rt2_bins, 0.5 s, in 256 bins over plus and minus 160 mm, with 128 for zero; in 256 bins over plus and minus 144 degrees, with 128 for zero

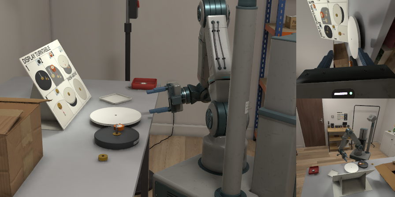R 460 -52 75, 55 82 -15, -8 -13 -99, 71. Base. Camera -662 1036 580, 69 -66 -30, -69 -73 2

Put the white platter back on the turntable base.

0 142 149 108 128 128 128 91 128 128 128
